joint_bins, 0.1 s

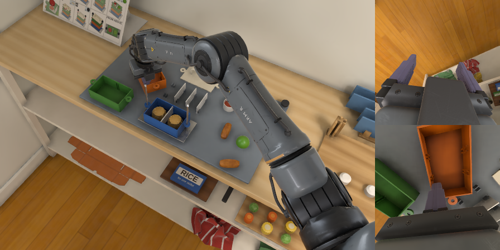R joints -30 114 -45 57 -18 42 -3, 224 -892 901, 2 -18 -98, -100 -9 0, 0. L joints 20 -6 -56 93 37 -113 21, 385 -76 771, 0 0 -100, 0 -100 0, 94. Torso joints 357. Base. Camera 360 -93 1794, -20 -53 -82, -95 32 2

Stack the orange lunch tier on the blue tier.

131 130 125 129 128 129 128 0 128 128 128 128 128 128 128 255 128 128 128 128
